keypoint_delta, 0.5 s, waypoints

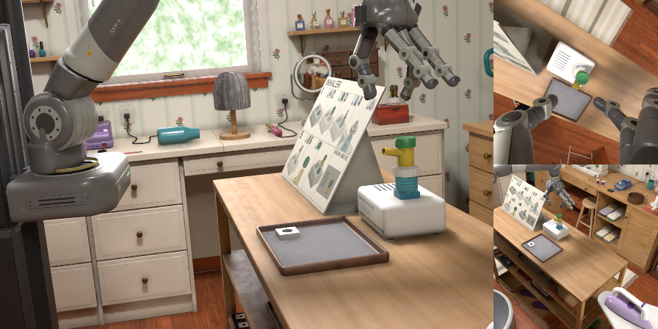R 253 119 1178, 2 100 -3, 57 -4 -82, 64, tips 0 -45 176, 30 122 159, 0 43 178, -30 125 157. Base. Camera 399, -2 20 98, 100 8 0

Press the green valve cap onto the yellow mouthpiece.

done
